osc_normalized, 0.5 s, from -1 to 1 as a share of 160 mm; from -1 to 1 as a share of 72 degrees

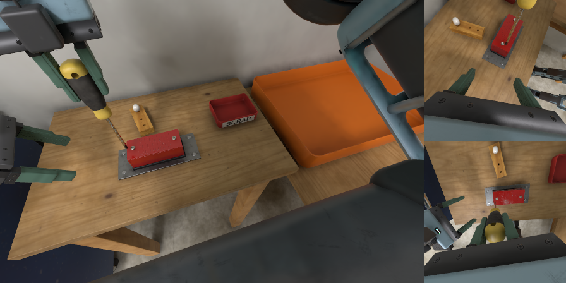R 471 98 230, -1 1 -100, 15 -99 -1, 31. L 452 207 107, 14 -55 -82, -97 -26 1, 85. Base. Camera 198 -22 400, 56 -17 -81, -30 -96 0

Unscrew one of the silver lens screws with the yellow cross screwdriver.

[-0.008, -0.001, -0.010, -0.015, -0.015, -0.264, 1.00, 0.000, 0.000, 0.000, 0.000, 0.000, 0.000, -0.54, 0.000, 0.000, 0.000]
